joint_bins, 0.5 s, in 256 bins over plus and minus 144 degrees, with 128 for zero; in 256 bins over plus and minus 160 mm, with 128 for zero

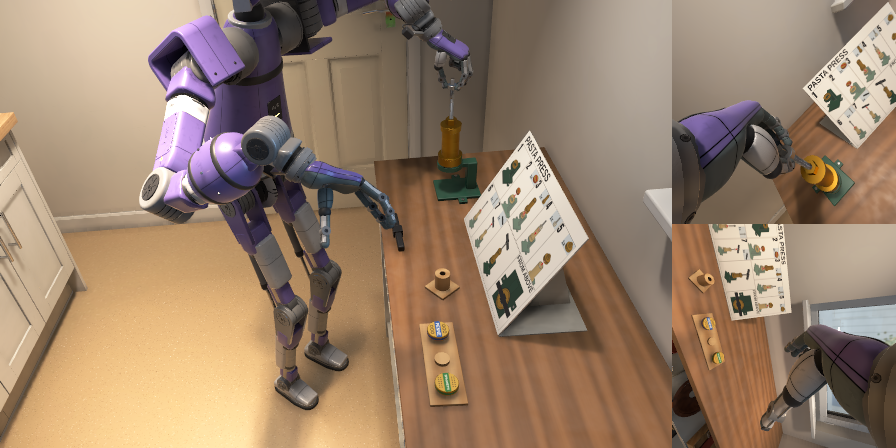R joints 43 54 -7 105 -122 71 129, 537 -369 371, 57 -40 -72, 57 82 0, 96, tips 15 -12 123, 21 106 124, 4 106 125, -13 107 122. L joints 111 79 -96 132 59 -81 74, 400 299 337, 0 0 -100, -95 -31 0, 18, tips 14 -29 124, 24 -62 125, 5 -62 125, -10 -43 56. Torso joints 531. Base. Camera 1013 -1019 1014, -49 62 -61, 82 56 -9

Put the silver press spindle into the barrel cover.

128 128 128 128 128 128 128 255 128 128 128 128 128 128 128 128 128 128 128 128 128 129 128 128 128 130 125 7 129 123 126 128 131 126 128 129 126 128 128 128 128 128 128 128
